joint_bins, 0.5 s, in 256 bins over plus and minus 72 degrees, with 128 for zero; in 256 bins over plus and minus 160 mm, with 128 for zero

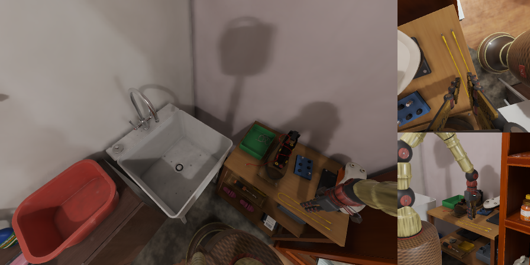R joints 14 5 30 112 1 33 -89, 462 -106 67, 0 1 -100, -96 29 0, 18. Torso joints 159. Base. Head 39 54. Camera 33 236 842, 46 37 -81, 62 -78 0

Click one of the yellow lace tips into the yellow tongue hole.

133 134 129 123 129 127 101 35 128 128 128 128 128 128
